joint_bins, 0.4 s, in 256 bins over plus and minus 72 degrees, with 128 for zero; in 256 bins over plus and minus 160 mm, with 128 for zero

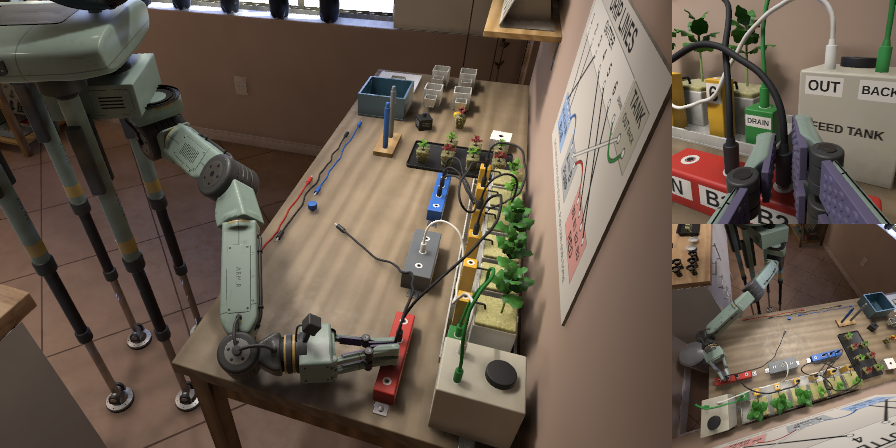R joints 50 99 132 49 143 88 -114, 719 -632 65, 100 0 -1, 0 -100 3, 11. Torso joints 585. Base. Camera 610 -1104 724, 4 78 -63, 100 -6 -1

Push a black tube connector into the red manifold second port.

128 127 128 128 128 128 128 0 128 128 128 128
